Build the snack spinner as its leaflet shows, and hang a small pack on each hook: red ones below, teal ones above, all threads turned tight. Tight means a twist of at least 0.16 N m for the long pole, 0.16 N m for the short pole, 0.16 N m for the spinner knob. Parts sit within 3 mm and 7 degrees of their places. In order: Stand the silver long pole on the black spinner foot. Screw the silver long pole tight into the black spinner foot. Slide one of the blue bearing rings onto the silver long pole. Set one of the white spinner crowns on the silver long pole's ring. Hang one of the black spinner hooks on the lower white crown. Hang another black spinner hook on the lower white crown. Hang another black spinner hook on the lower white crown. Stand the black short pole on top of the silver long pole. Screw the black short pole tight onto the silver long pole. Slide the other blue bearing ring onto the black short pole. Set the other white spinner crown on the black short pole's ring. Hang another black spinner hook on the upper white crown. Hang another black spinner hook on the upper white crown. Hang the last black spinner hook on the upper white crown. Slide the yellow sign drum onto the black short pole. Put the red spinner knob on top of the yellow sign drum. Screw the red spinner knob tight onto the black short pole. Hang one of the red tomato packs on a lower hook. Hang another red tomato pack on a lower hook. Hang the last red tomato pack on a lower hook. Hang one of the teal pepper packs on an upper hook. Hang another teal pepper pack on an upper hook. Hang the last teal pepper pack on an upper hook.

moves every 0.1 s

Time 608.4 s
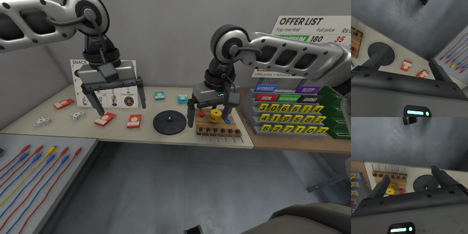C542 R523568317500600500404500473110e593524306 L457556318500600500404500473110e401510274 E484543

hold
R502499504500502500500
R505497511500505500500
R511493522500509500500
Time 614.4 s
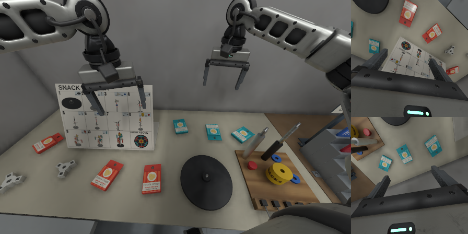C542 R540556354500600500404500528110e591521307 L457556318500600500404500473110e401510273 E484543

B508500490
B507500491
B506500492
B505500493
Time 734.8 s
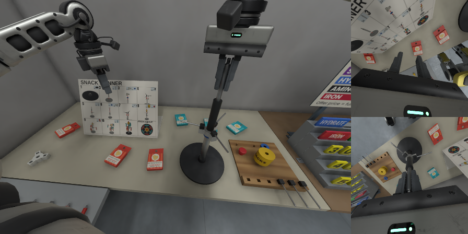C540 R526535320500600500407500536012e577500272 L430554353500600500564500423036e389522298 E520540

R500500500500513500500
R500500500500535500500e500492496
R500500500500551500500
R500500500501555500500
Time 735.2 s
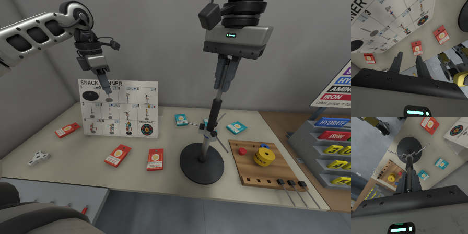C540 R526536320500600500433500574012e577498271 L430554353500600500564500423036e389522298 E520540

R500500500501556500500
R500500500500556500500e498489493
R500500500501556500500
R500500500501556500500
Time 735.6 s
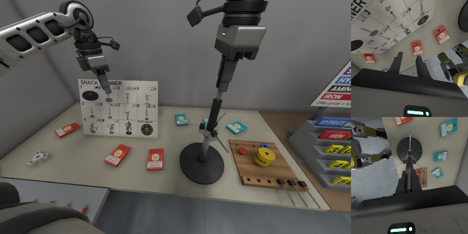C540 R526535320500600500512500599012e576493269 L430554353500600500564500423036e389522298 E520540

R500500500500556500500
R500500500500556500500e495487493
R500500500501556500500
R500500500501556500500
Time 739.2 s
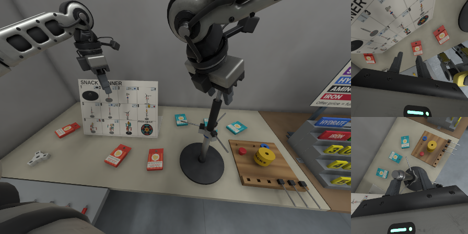C540 R528544321545580540566501425046e553473256 L430554353500600500564500423036e389522298 E520540

R498521503513459488500
R498515503512464491500
R499508502510471494500e522499493
R499503501507480497500e524504500
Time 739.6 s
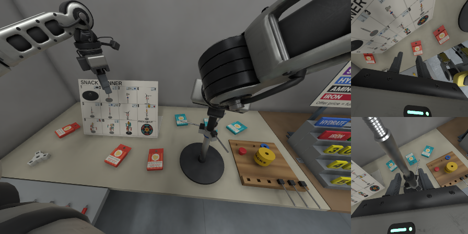C540 R527550322525566571594500466046e559470251 L430554353500600500564500423036e390522298 E520540

R499502500
R499500500501498500500
hold
hold
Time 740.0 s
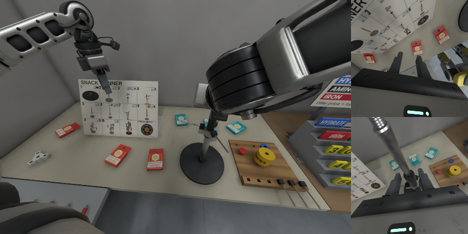C540 R527550322522564573596500471046e563470251 L430554353500600500564500423036e390522298 E520540

R501500501500501500460
R501500501500502500460
R501501500500507500460
R501501500500513500476
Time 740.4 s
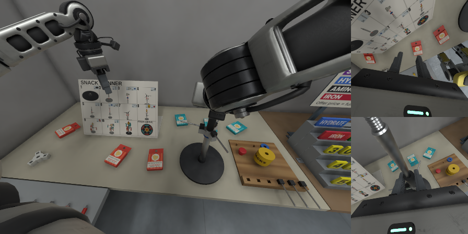C540 R527550322528564572593500464024e561471252 L430554353500600500564500423036e389522298 E520540

R501501500500517500500
R502501499500519500500
R502501499500520500500
R501501499500520500500
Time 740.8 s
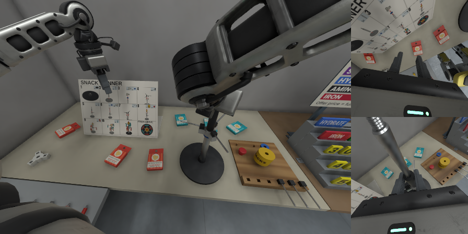C540 R528550322547564561580500439025e552472255 L430554353500600500564500423036e389522298 E520540

R501501499500519500500
R501501499500517501500e488509511
R501501499500514501500e494510511
R501500500500511500500e497509510
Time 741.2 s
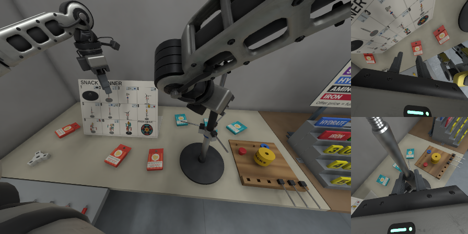C540 R528550322559564549564500423025e546475260 L430554353500600500564500423036e389522298 E520540

R501500500500507500500
hold
hold
R500500500500501500518
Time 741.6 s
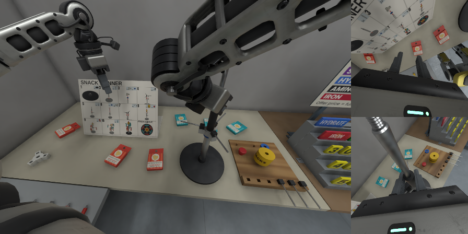C540 R529550321561564547561500421029e546477261 L430554353500600500564500423036e389522298 E520540

hold
R500501500500500500500
hold
R500500500
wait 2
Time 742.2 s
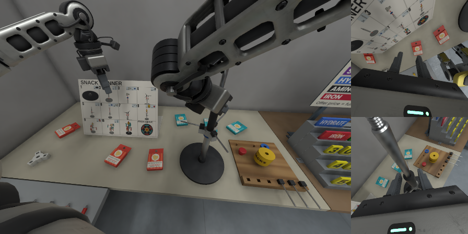C540 R528550321561564547561500421042e546477261 L430554353500600500564500423036e389522298 E520540

R496497497
R491493493
R485488488
R482485483502500499500
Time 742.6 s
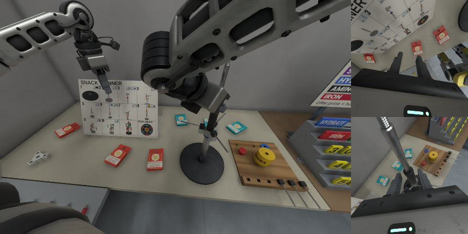C540 R525547318561564547561500421042e544475259 L430554353500600500564500423036e389522298 E520540

R495490474507497492500e493493491
R512497469512495484500e498496495
R527505473514495482500e499500499
R537512481513498485511e495502501
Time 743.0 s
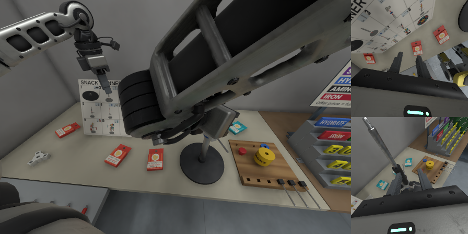C540 R528545307568543559566500425042e542474257 L430554353500600500564500423036e389522298 E520540

R544519494508503491500e500506507
R548524506503508496500e519515520
R550528513499510500500e530520524
R551529516498511502500e531520521
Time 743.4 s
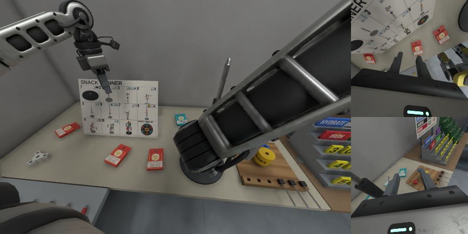C540 R549555308576534555559500419053e548479263 L430554353500600500564500423036e389521298 E520540

R551528516498511503500e538524520
R550529515498511503500e540527517
R551530516498511503500e547534514
R550529517499511503500e551539511
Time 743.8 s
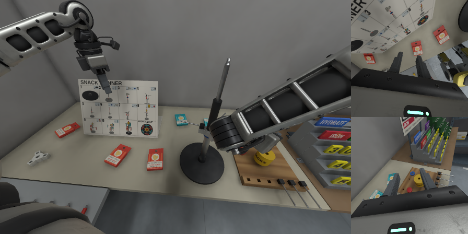C540 R572568315583538541544500410053e567491271 L430554353500600500564500423036e390522298 E520540

R550529516499511503500e552543505
R549530516498512504500e547545500
R546532517498514507500e538544498
R542535518498515510500e529542497
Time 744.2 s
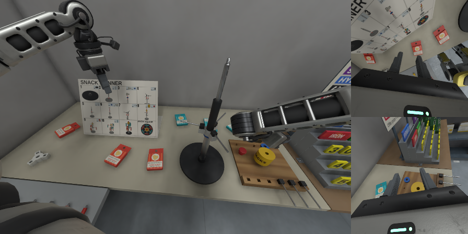C540 R593582322586545523525500403053e587511272 L430554353500600500564500423036e389522298 E520540

R535540520498517516500e519543499
R528543521498519520500
R520540520500519522500
R511536519502518523500
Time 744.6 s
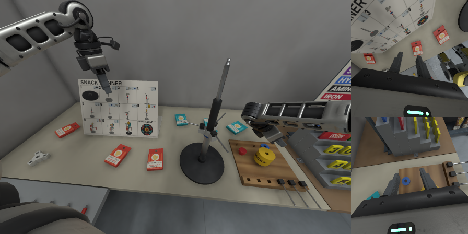C540 R606600330574567498497500400053e591528273 L430554353500600500564500423036e389522298 E520540

R507533518503517522500
R504529516503514519500
R502522514504511515500
R500511509503506509500
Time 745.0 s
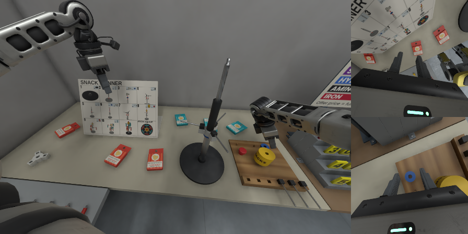C540 R609613336550585486474500403053e585541276 L430554353500600500564500423036e389522298 E520540

hold
hold
hold
hold
hold
